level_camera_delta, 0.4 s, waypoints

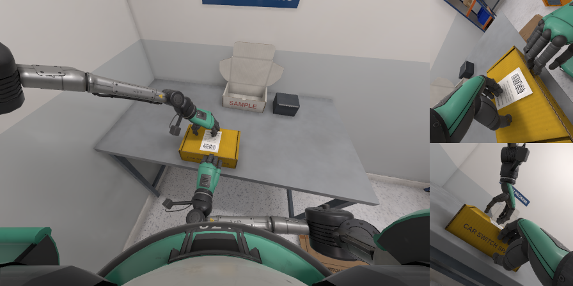R -26 516 277, 14 70 70, 12 -72 69, 31, tips 15 23 124, 21 70 125, 4 69 125, -13 70 121, -28 73 109. L -44 471 405, -8 97 22, -100 -8 1, 54, tips 15 -13 124, 19 -83 125, 4 -80 125, -13 -81 121, -28 -83 109. Base. Head 0 52. Camera 1418, 0 80 60, 100 0 0

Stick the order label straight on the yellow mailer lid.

R500501501500500500501t500500500i500500500m501501501r500500500l500500500 L491507459499500502501t500500500i502498501m500500500r500500500l500500500 B500500500 E499500
